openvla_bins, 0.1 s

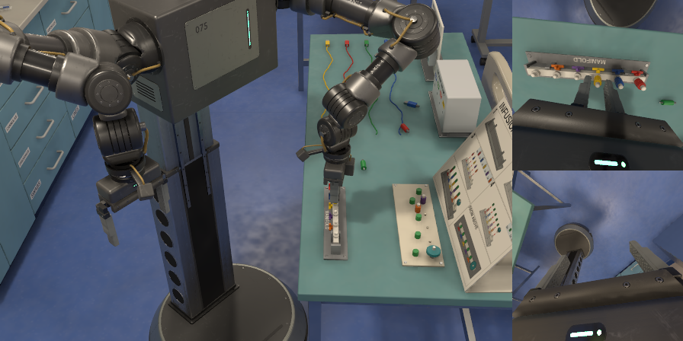R -222 98 1188, 6 78 62, -70 47 -53, 110. L 205 61 1620, 6 79 62, 23 -61 76, 25. Camera 1138, -6 -79 -62

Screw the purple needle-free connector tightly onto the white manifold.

128 128 128 128 128 128 255 136 122 125 127 112 115 57
